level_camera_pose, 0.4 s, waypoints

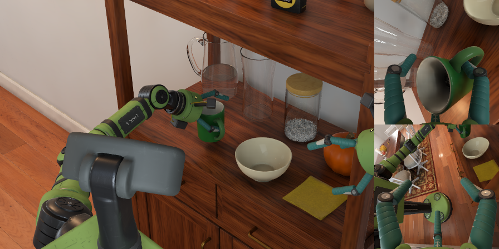R 237 747 932, -67 57 48, 58 0 81, 102. L 47 984 1454, 74 54 40, 19 41 -89, 90. Camera 1080, -2 57 82, 100 4 0
R559687483433557548558500581102 L512746613574554540519541411090

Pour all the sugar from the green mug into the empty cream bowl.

R559687483433557548558499581102 L524730595580554526513527405081
